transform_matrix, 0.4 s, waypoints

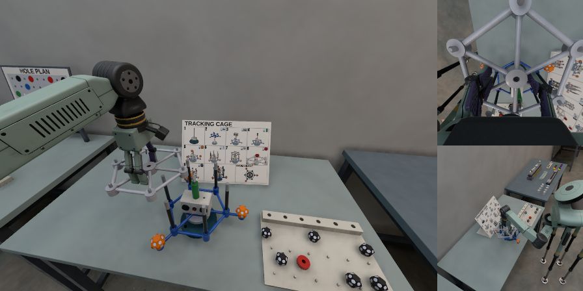R 635 92 265, 0 1 -100, 92 -39 0, 69. Base. Camera 242 -22 581, 81 -21 -55, -25 -97 0
matrix: 0.391 0.921 0.002 0.635 0.921 -0.391 0.007 0.092 0.008 -0.001 -1.000 0.265; gripper: 0.069
base: 0.000 0.000 0.000

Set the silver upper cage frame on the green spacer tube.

matrix: 0.394 0.919 0.001 0.611 0.919 -0.394 -0.001 -0.002 -0.001 0.002 -1.000 0.259; gripper: 0.061
